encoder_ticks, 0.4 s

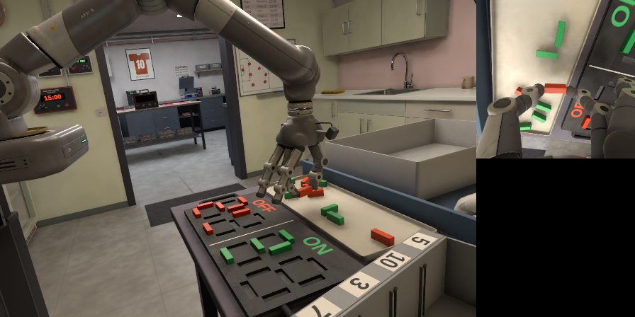R joints -9 55 -26 82 10 60 120, 688 -85 68, -3 -1 -100, -94 -34 3, 40, tips 0 -33 176, 30 110 168, 0 30 178, -30 109 169. Torso joints 841. Camera 398 -765 337, 19 95 -24, 97 -22 -11
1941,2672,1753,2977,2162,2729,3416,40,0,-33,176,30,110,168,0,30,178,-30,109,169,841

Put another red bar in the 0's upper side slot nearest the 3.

1947,2563,1746,3181,2190,2625,3442,25,0,-28,175,30,110,168,0,24,177,-30,109,169,841
